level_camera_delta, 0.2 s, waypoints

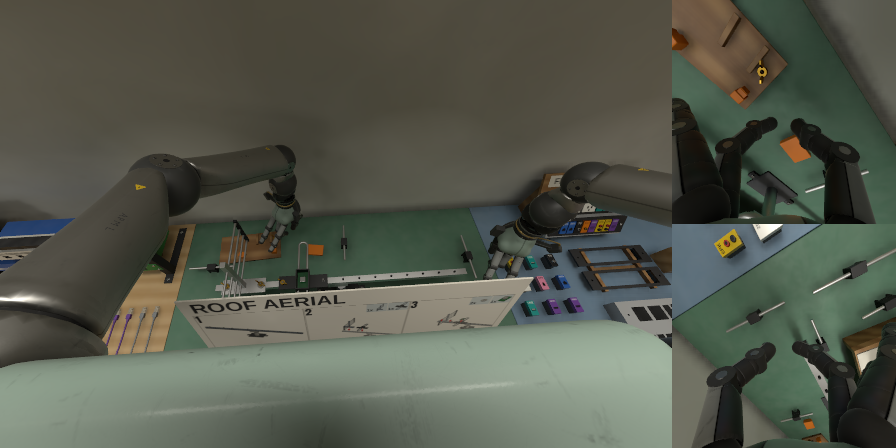R 448 663 295, 0 100 0, -32 0 -95, 18, tips 0 -19 145, 23 102 129, 0 17 147, -23 101 131. L -166 765 442, -8 99 -8, 67 11 74, 14, tips 0 17 145, 23 -102 130, 0 -15 147, -23 -100 132. Base. Camera 846, 0 85 52, 100 0 0

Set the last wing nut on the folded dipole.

R499499500500500500501t500500500i500500500m500500500r500503497 L465510497501501500501t500500500i500499499m500500500r500497497 B500500500
